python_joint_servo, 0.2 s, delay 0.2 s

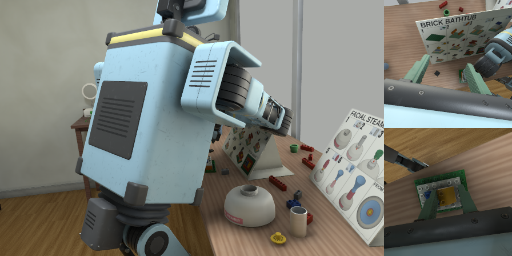R joints 86 -2 -85 86 -101 79 -51, 342 151 59, -26 26 -93, 69 72 1, 39. L joints 115 50 -59 100 -79 91 -5, 522 206 403, 26 -44 -86, -86 -52 0, 71. Torso joints 441. Base. Camera -514 -727 478, 65 72 -24, 73 -68 -7
right.servo_j([1.497, -0.040, -1.490, 1.500, -1.761, 1.379, -0.890])
right.gripper.move(0.039)
left.servo_j([2.000, 0.864, -1.033, 1.752, -1.384, 1.586, -0.082])
left.gripper.move(0.071)
torso.move(0.441)
base.move(0.000, 0.000, 0.000)

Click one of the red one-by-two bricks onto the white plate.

right.servo_j([1.524, -0.038, -1.469, 1.527, -1.743, 1.402, -0.858])
